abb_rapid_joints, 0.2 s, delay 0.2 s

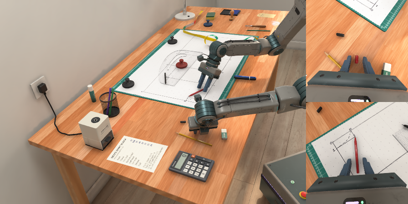R joints 2 31 105 36 -75 -7, 557 -389 20, 48 13 -87, 26 -97 0, 35. L joints 50 -19 35 17 -86 -90, 698 -100 16, -12 -48 -87, -97 24 0, 35. Torso joints 737. Camera 1067 736 832, -17 -80 -58, -95 29 -11
T_ROB_R: MoveAbsJ [2.3,31.2,104.6,36.3,-75.1,-7.3], vmax, fine, tool0;
T_ROB_R: g_MoveTo 34.8;
T_ROB_L: MoveAbsJ [49.5,-19.4,35.1,17.4,-85.8,-90.0], vmax, fine, tool0;
T_ROB_L: g_MoveTo 35.3;
Set_torso [737.0];

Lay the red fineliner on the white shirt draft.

T_ROB_R: MoveAbsJ [2.9,38.0,112.4,41.5,-80.4,-0.5], vmax, fine, tool0;
T_ROB_R: g_MoveTo 74.8;
T_ROB_L: MoveAbsJ [49.0,-19.5,46.4,17.2,-96.2,-86.8], vmax, fine, tool0;
T_ROB_L: g_MoveTo 75.3;
